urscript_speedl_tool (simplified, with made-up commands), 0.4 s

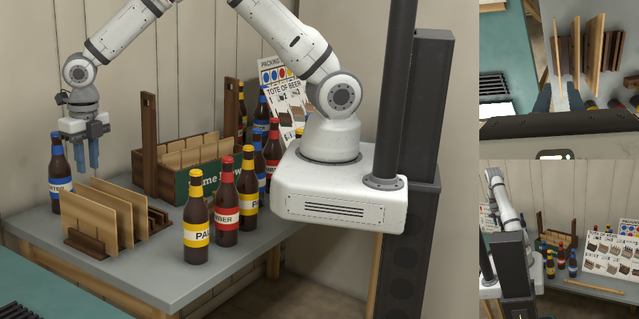R -341 508 1285, 1 100 0, 60 0 80, 27. Base. Camera 733, 1 35 94, 100 -2 0

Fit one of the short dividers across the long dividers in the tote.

speedl(in_tool([0.029, -0.002, 0.169, 0.00, 0.00, 0.00]), a=5)
rq_move(193)
set_base([0.000, 0.000, 0.000])
